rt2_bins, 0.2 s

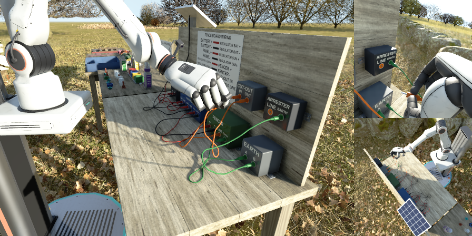R 690 -193 241, 49 8 -87, 58 -77 25, 0, tips 25 53 154, 26 78 156, 9 64 88, -15 62 79, -32 60 72. Base. Camera 520 -806 495, 6 91 -42, 100 -7 0

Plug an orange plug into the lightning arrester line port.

0 140 123 126 130 132 113 255 128 128 128 128 128 128 128 128 128 128 128 128 128 128 128 128 128 128
